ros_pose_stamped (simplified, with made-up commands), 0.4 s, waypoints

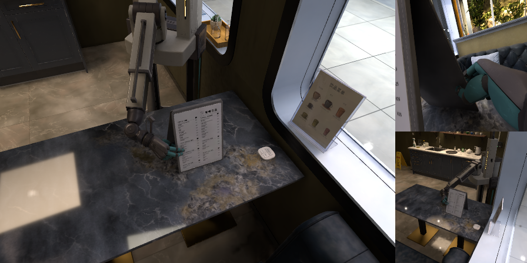R 571 407 121, -42 77 -47, 72 61 34, 0, tips 16 43 119, 24 58 122, 5 57 121, -8 28 65, -17 31 57. Camera 1211 704 1024, -64 -22 -74, -36 93 3
pose: {position: {x: 0.5711, y: 0.4068, z: 0.1210}, orientation: {x: -0.280, y: -0.811, z: -0.344, w: 0.381}}
gripper: {position: 0.0000}
thumb: {thumb_x: 0.0158, thumb_y: 0.0435, thumb_z: 0.1189}
index: {index_x: 0.0239, index_y: 0.0577, index_z: 0.1219}
middle: {middle_x: 0.0052, middle_y: 0.0575, middle_z: 0.1212}
ring: {ring_x: -0.0080, ring_y: 0.0280, ring_z: 0.0648}
little: {little_x: -0.0169, little_y: 0.0306, little_z: 0.0566}

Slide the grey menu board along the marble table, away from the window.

pose: {position: {x: 0.7220, y: 0.3591, z: 0.1222}, orientation: {x: -0.304, y: -0.803, z: -0.354, w: 0.371}}
thumb: {thumb_x: 0.0199, thumb_y: 0.0678, thumb_z: 0.1043}
index: {index_x: 0.0211, index_y: 0.0441, index_z: 0.1171}
middle: {middle_x: 0.0050, middle_y: 0.0451, middle_z: 0.1149}
ring: {ring_x: -0.0081, ring_y: 0.0282, ring_z: 0.0631}
little: {little_x: -0.0164, little_y: 0.0306, little_z: 0.0574}
